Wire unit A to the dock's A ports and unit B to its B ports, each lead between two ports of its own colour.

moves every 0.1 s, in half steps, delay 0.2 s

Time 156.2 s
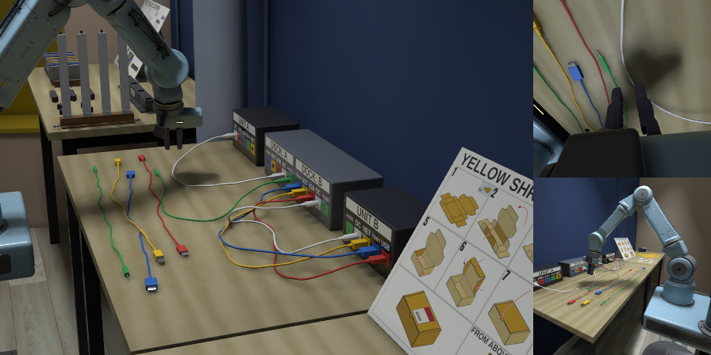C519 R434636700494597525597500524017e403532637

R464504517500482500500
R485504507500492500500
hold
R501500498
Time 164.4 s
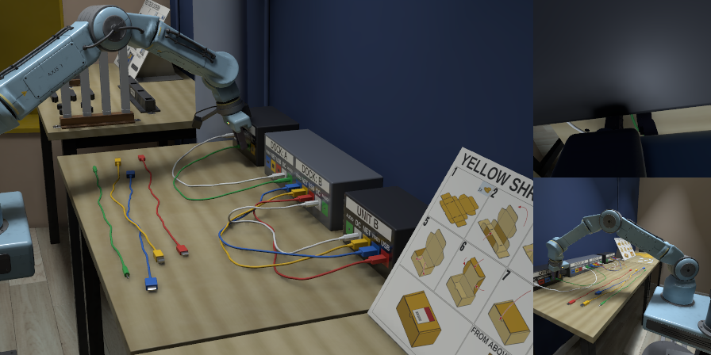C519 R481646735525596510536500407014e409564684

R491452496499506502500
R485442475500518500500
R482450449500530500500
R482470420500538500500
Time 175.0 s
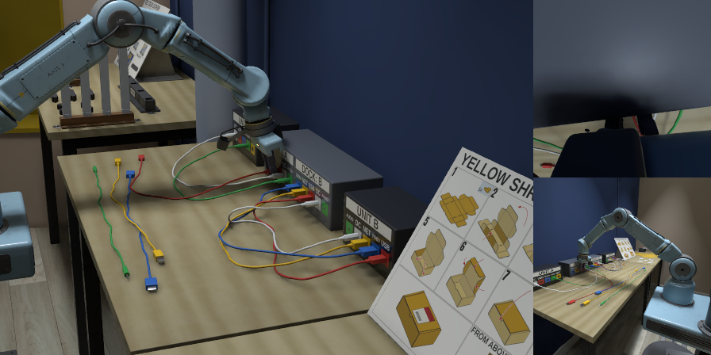C519 R499645685523597508536500407020e421556655

R498498499
R496476499500498500500
R489452502500494500500
R472444510500482500500
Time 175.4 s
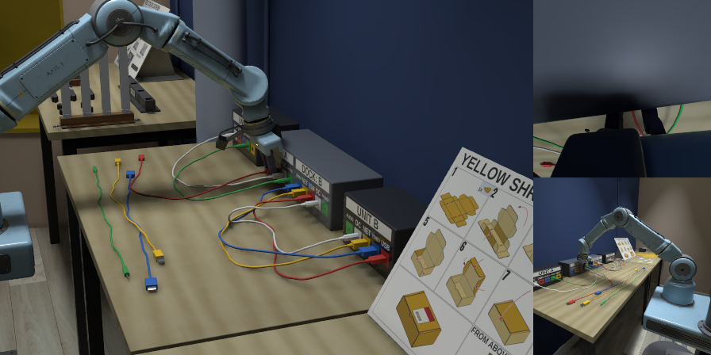C519 R499643685523597509536500407020e420555655

R455452520500468500500
R437472532500462500500
R422492543500462500500
R416502551500462500500
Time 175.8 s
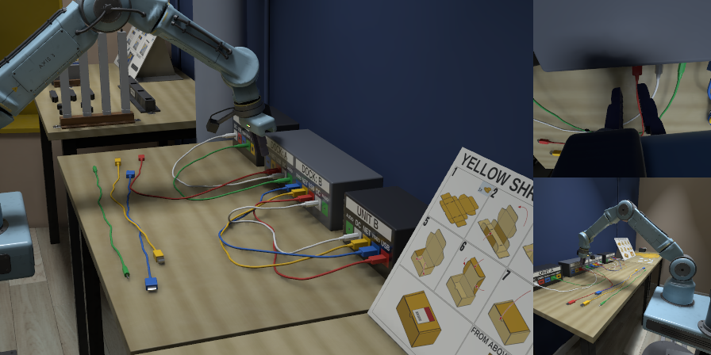C519 R490633689521597513554500416020e414546652

R416502551500462500503
R414502550502462501500
R413504552502462501500
R414502550500462500500
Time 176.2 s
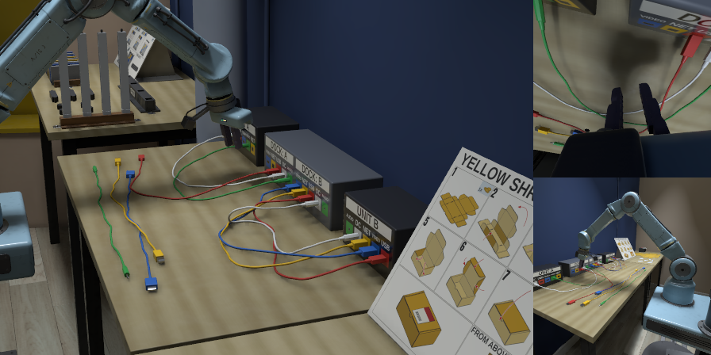C519 R469634701516597520578500437023e407539652

R414502550500462500500
R414502550500464500500
R416504551500464500500
R414504550500462500500
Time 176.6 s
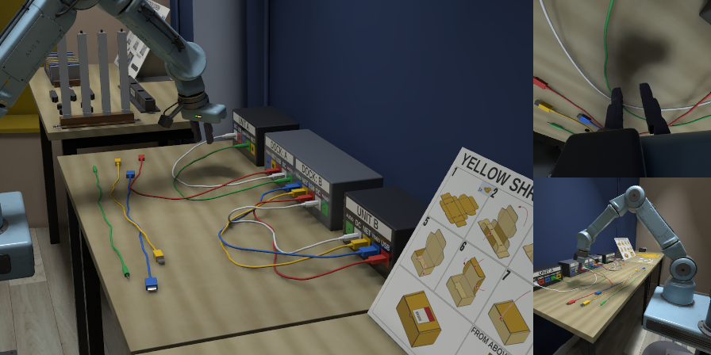C519 R450634712510597523592500462023e401535653

R415504549502462501500
R414504550501462503500
R414504550499462502500
R414508550500462500500
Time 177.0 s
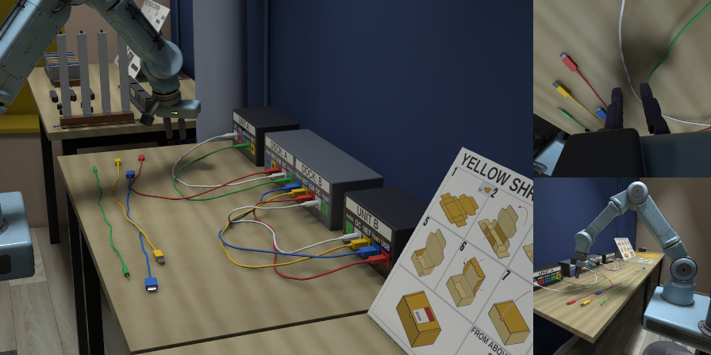C519 R434635721503597525599500486023e397534656

R417508547502464501500
R430508539502470501500
R445506530500476500500
R470504518500486500500
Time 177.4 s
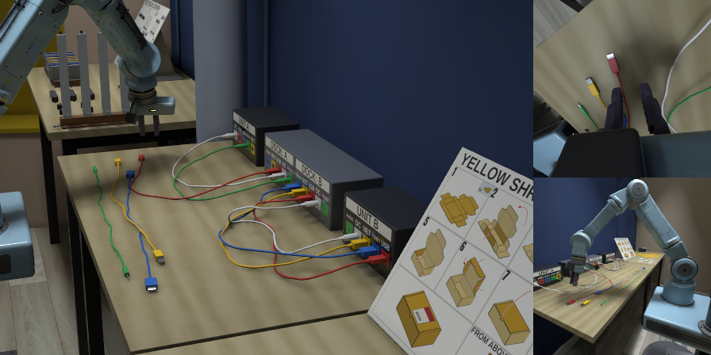C519 R415637732496597526599500514023e395534660

hold
R500500500
hold
R500502500
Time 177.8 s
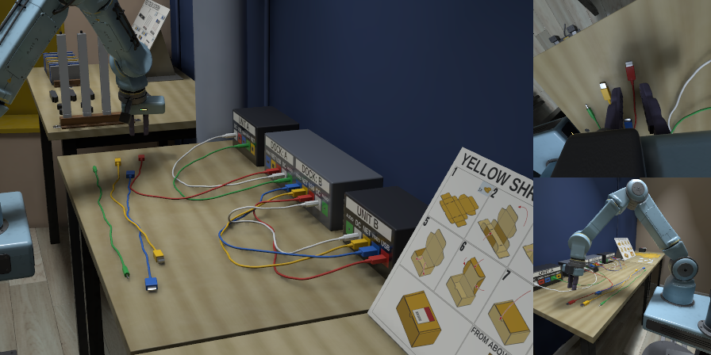C519 R412637733495597525598500518023e394535662

R502518501
R502538504
R503554507
R504560505
R503554502
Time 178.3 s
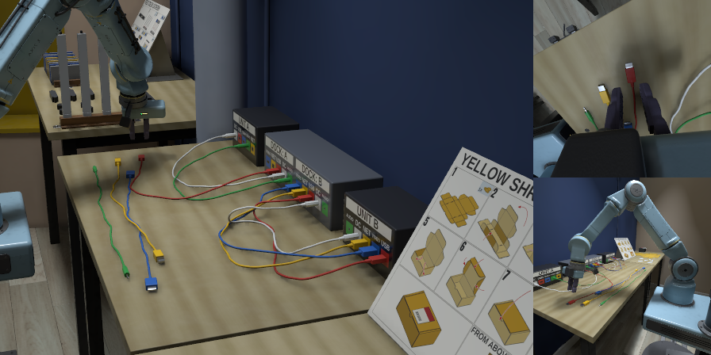C519 R413643734495597525598500518023e397538665

R500542500
R500524500
R500512500
hold
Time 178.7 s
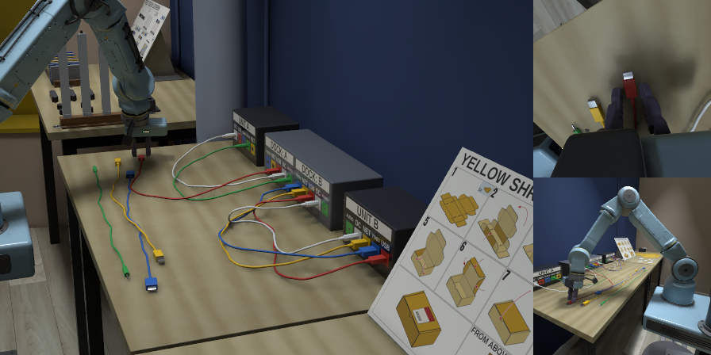C519 R413653735495597525598501518023e401543670

hold
R500502500500500500490
R500502500500500500477
hold
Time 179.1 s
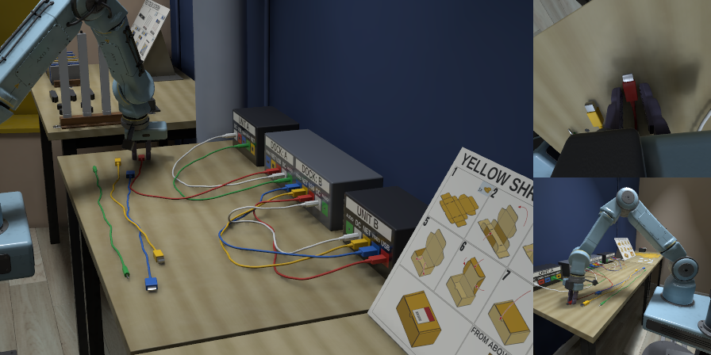C519 R413654735495597525598500518023e401543670

hold
hold
hold
hold
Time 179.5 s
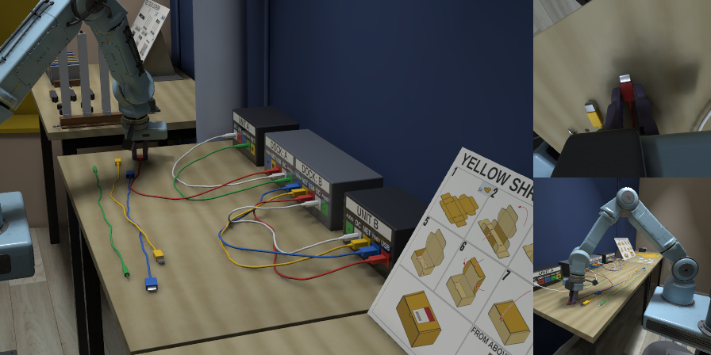C519 R413654735495597525598500518015e401543670

hold
R500478500500502500500
R504454501500508500500
R512440504500518500500
R520442506500530500500
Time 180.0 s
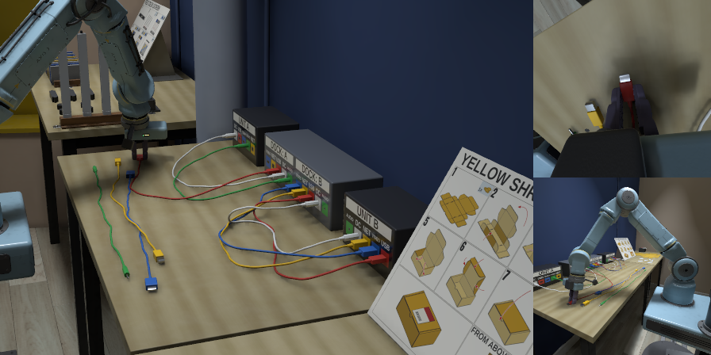C519 R413649735496597526599500516015e399541668

R528448509500536500500
R533456508500536500500
R544468511500536500500
R549476514500536500500
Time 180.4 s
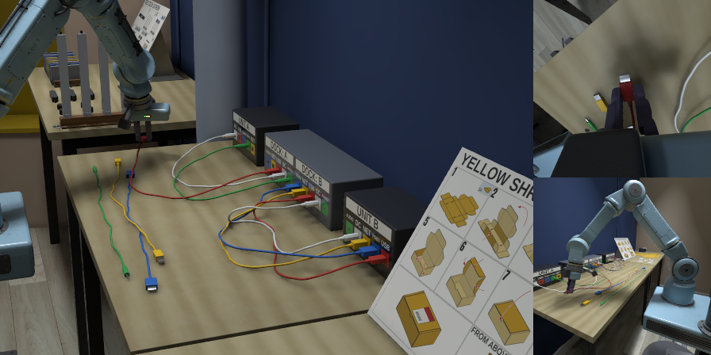C519 R419638736502597526600500491015e392536667

R555488516500536500500
R559496516500536500500
R564500517500536500500
R562502519500536500500
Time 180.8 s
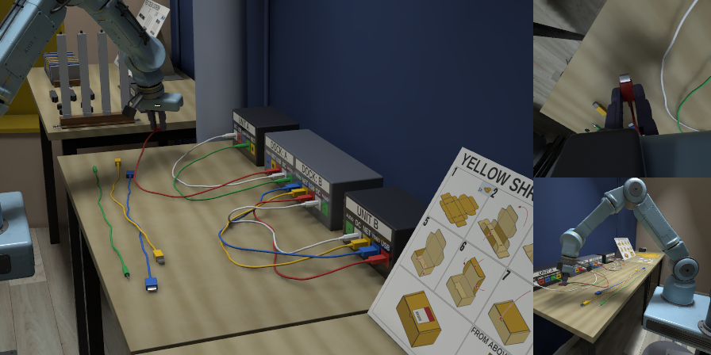C519 R431635739509597524594501465015e392538670

R561500518499536497500
R561500518499536497500
R562500516500534500500
R565502515500536500500
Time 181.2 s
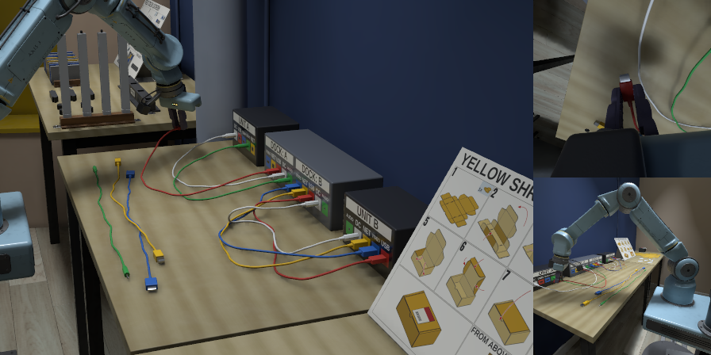C519 R442635743515597521582500443015e394544677

R562502516501536498500
R556506517501534498500
R551514514500534500500
R543524512500532500500
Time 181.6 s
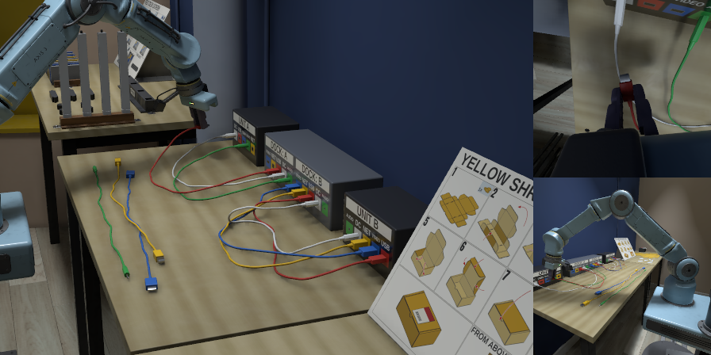C519 R456635747520597517565500424015e397552684

R534532511500530500500
R530536509500528500500
R530532509500522500500
R529522510501514498500
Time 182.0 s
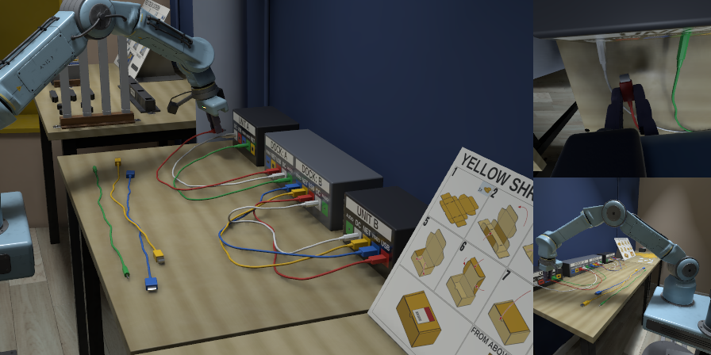C519 R466642749523597511542500409015e400562691

R519512508501508498500
hold
hold
hold
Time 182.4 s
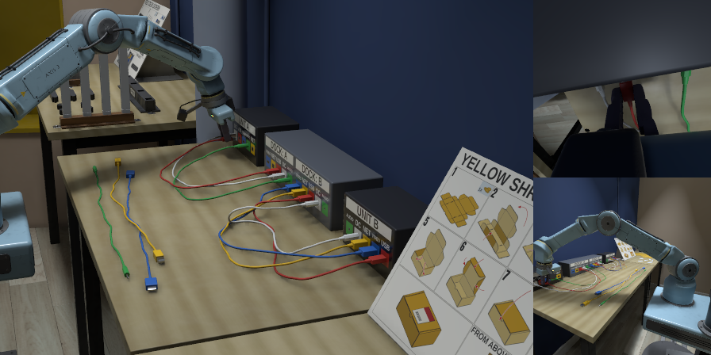C519 R470645751525596510536500407015e402567693

R509500501
R517502504499500497500
R518502505
R514500505
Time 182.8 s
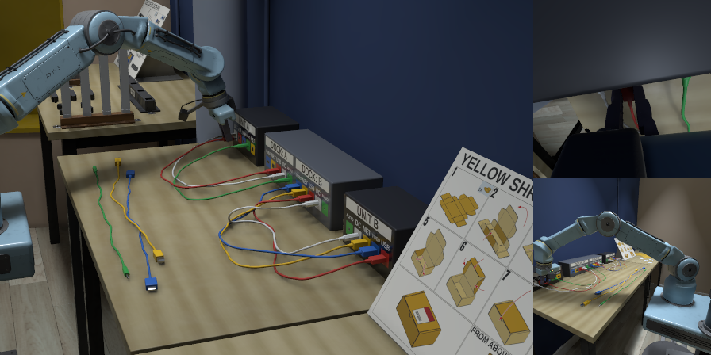C519 R472646752526596509536500407015e403569693

R515500503
R517500504
hold
hold
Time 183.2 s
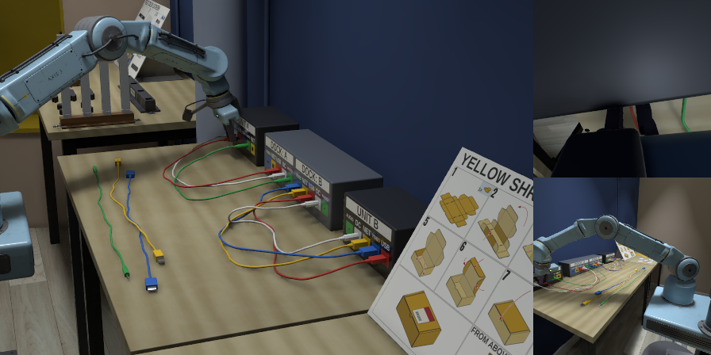C519 R473645752525596509535500406015e405572694

hold
R520500506
R526500508
R526500508
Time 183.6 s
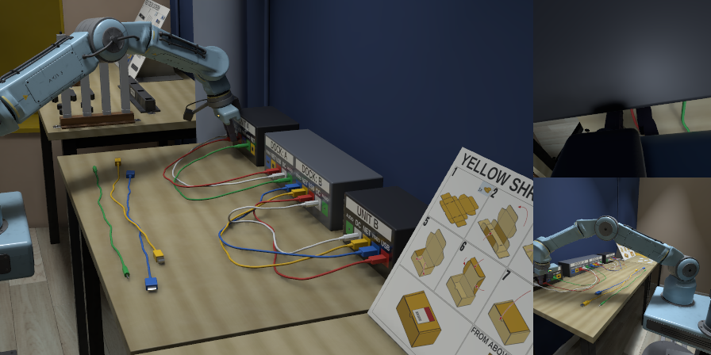C519 R473645752524597509535500406015e405573694

hold
R508500503
R500500500
R498500499
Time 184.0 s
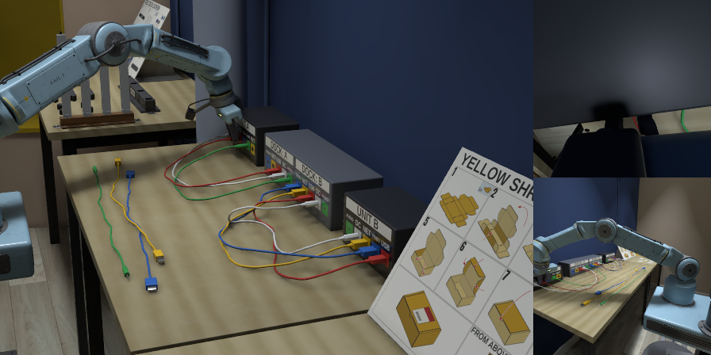C519 R474645753525596509535500406015e406574694

hold
hold
R498500499500500500510
R498500499500500500505
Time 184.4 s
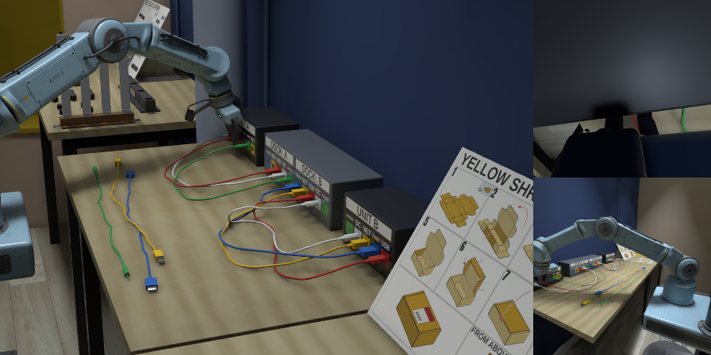C519 R474645753526596510535500406015e405572694

hold
hold
R498496499
R494474498500496500500
R487450498500492500500
